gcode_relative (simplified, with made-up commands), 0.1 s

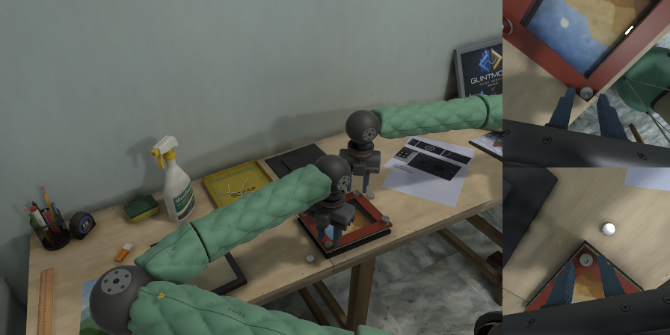R 685 -42 63, 0 0 -100, -62 -79 0, 33. L 559 139 64, 0 0 -100, -90 -44 0, 33. Camera -35 563 844, 75 -29 -60, -42 -90 -9

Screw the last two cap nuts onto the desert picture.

T1 G91 G1 X-0.3 Y-4.0 Z5.4 A-0.1 B-0.1 C6.2 S32.9
T2 G91 G1 X1.1 Y4.9 Z5.8 A0.0 B0.0 C6.0 S32.9
